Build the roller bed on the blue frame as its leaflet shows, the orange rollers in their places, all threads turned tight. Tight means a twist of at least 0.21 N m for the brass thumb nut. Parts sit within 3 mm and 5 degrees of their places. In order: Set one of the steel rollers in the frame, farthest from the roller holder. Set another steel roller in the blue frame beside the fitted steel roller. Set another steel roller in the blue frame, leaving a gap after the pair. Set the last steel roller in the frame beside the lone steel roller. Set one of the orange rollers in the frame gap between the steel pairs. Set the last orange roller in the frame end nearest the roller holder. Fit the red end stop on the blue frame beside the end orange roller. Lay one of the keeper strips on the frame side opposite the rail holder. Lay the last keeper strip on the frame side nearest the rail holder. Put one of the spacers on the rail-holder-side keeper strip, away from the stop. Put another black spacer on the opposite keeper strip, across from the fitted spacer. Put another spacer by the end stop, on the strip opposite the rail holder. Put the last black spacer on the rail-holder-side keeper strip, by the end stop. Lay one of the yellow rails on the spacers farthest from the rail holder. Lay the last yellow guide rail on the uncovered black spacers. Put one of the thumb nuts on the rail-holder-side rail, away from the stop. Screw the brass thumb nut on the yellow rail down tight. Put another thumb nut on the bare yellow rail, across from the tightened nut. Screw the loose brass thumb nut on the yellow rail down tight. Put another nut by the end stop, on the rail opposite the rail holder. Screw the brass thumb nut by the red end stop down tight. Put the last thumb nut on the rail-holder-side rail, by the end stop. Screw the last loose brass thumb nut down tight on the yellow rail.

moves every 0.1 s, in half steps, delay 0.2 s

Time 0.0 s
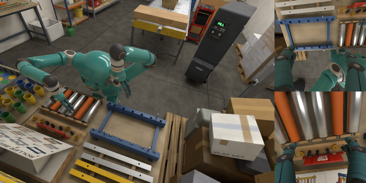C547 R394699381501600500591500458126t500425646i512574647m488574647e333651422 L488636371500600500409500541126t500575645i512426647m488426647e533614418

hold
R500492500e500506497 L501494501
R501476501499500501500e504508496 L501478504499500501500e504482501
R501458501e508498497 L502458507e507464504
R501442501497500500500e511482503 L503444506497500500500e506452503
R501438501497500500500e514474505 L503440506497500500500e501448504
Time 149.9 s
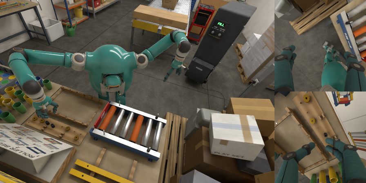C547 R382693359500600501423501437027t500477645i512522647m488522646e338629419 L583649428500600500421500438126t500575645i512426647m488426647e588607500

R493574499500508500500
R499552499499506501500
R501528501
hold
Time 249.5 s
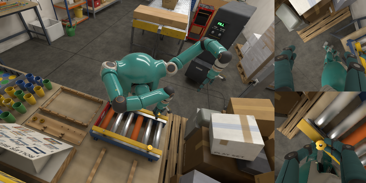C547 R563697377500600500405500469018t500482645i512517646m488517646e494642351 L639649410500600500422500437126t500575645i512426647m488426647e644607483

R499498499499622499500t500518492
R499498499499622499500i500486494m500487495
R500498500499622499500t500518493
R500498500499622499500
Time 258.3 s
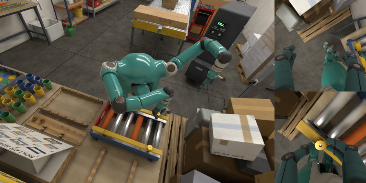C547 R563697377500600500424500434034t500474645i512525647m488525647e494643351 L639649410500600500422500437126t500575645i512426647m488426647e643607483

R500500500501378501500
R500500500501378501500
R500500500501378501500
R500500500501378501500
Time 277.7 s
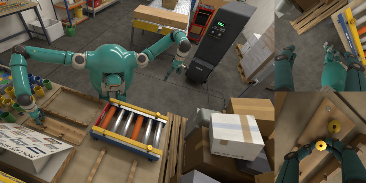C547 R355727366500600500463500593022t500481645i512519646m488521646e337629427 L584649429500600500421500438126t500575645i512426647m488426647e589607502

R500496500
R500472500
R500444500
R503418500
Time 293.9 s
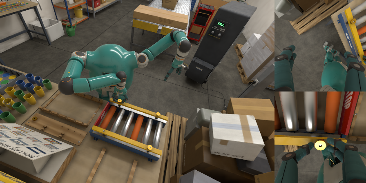C547 R491697400500600500400500499033t500474646i512525647m488524646e424637369 L584649429500600500421500438126t500575645i512426647m488426647e589607502

R500500500501378501500e501508499
R500500500500378500500
R500500500500378500500
R500500500501378501500
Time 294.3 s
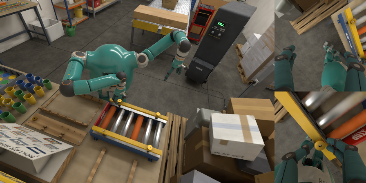C547 R491697400500600500439500421033t500474646i512525647m488524646e424639369 L584649429500600500421500438126t500575645i512426647m488426647e589607502

R500500500501378501500
R501500501501378501500
R501500501501378501500
R500500500501378501500t500501500i500499500
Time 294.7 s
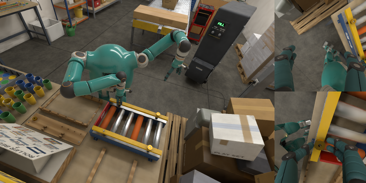C547 R491697400500600500523500403033t500474646i512525647m488524646e424642369 L584649429500600500421500438126t500575645i512426647m488426647e589607502

R499500499501378501500t500505500i500494500m500495500
R500500500501378501500e500504500
R500500500501378501500t500505500i500494500
R500500500500380500500t500500499i500495500m500495500
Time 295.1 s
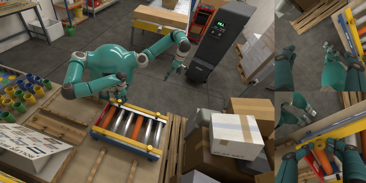C547 R491697400500600500590500457029t500477646i512523647m488523646e425645368 L584649429500600500421500438126t500575645i512426647m488426647e589607502

R501500499500440500500t500505498i500497499m500498499
R501500499500534500500t500513495i500491496m500492497
R500500500500600500500t500521492i500486494m500487495
R500498500499620499500t500519493i500487495m500490496
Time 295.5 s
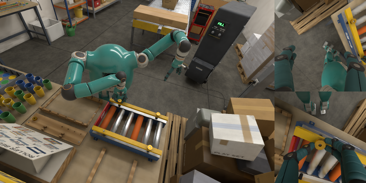C547 R491697400500600500599500513023t500478645i512518647m488518646e425646368 L584649429500600500421500438126t500575645i512426647m488426647e589607502

R503498500499622499500t500520491i500485494m500489496
R503498500499622499500t500522490i500484493m500488495
R503498500499622499500t500523490i500482493m500486495
R501498499499620499500i500483493e497480500
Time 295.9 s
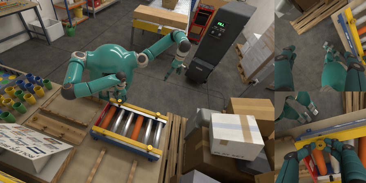C547 R490697401500600500574500433019t500480645i512517646m488516645e424644369 L584649429500600500421500438126t500575645i512426647m488426647e589607502

R503498497499622499500t500522490m500487495
R503498497499622499500
R503498497499622499500
R503498497499622499500t500521491i500484494
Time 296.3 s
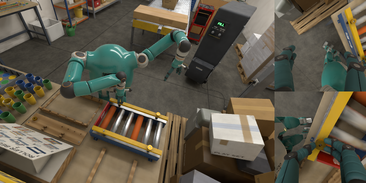C547 R491697401500600500495500400019t500481645i512517646m488515645e424641369 L584649429500600500421500438126t500575645i512426647m488426647e589607502

R503498497499624499500
R500498497497622500500
R500498497497622500500
R500498497497622500500t500520492m500488495
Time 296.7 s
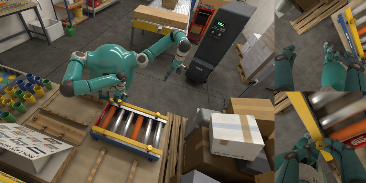C547 R491697401500600501419501441019t500481645i512518646m488516645e424638369 L584649429500600500421500438126t500575645i512426647m488426647e589607502

R500498497499624499500
R500498497499622499500t500519492e496476504
R500498497499622499500
R499498499497622500500
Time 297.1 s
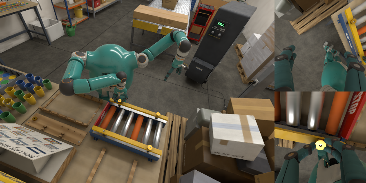C547 R491697401500600501404500526019t500481645i512518646m488516645e424635370 L584649429500600500421500438126t500575645i512426647m488426647e589607502

R499498499497622500500
R499498499499620499500
R499498499499622499500t500515494i500487495m500490496
R499498499499622499500t500512495i500489496m500492497
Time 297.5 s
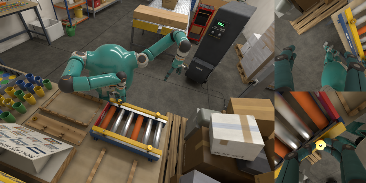C547 R491697401500600500459500591019t500481645i512518646m488516645e424631370 L584649429500600500421500438126t500575645i512426647m488426647e589607502

R499498499499622499500t500506498i500495498m500496499
R500498500499620499500t500500499i500499500m500499500e499470507
R500498500500560500500t500499500i500501500m500501500
R500498500501466501500t500498500i500502500m500503500
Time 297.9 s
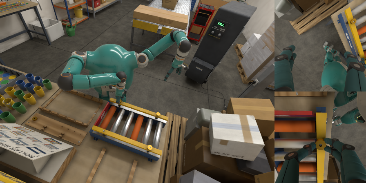C547 R491697400500600500546500589020t500480645i512519646m488517645e424626372 L584649429500600500421500438126t500575645i512426647m488426647e589607502

R500500500501400501500t500497500i500503500m500504500
R500500500501380501500t500497500i500503500
R500500500501378501500t500497500m500503500
R500500500501378501500i500503500
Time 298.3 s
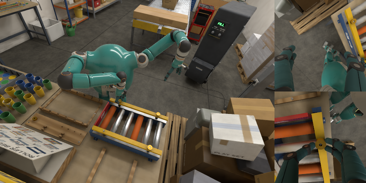C547 R491697400500600500519500598026t500477645i512521647m488520646e424629371 L584649429500600500421500438126t500575645i512426647m488426647e589607502

R500500500501378501500m500503500
R501500501501378501500m500503501
R501500501501378501500t500499500
R500500500501378501500e500512497
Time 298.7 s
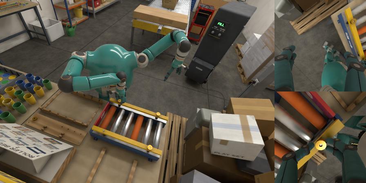C547 R491697400500600500435500576031t500475645i512524647m488523646e424633370 L584649429500600500421500438126t500575645i512426647m488426647e589607502

R500500500501378499500
R500500500501378499500
R500502500501378501500
R500502500500378503500
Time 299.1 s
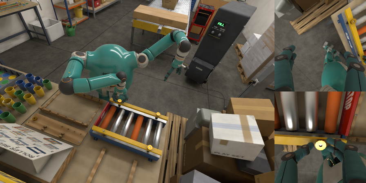C547 R491697400501600500400501497033t500474645i512525647m488525647e424637369 L584649429500600500421500438126t500575645i512426647m488426647e589607502

R500500500501378501500
R500500500501380501500e499508499
R500500500500378500500
R500500500500378500500
